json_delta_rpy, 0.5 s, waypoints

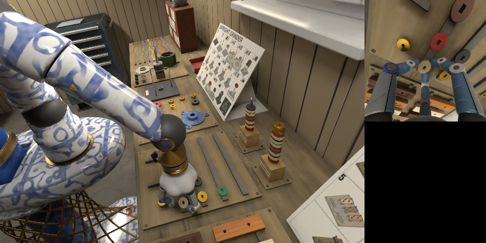R 392 -271 11, -1 1 -100, 100 0 -1, 28, tips 0 -23 147, 19 11 147, -19 11 147. Base. Camera 393 -598 532, 8 79 -61, 97 -21 -14

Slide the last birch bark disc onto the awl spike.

{"arm": {"grip": 0.07, "thumb": {"thumb_x": 0.0, "thumb_y": 10.3, "thumb_z": -4.2}, "index": {"index_x": -12.8, "index_y": -7.4, "index_z": -6.0}, "middle": {"middle_x": 12.7, "middle_y": -7.4, "middle_z": -6.0}}, "base": {"forward": 0.1, "left": 0.0, "turn_left": 0.0}}
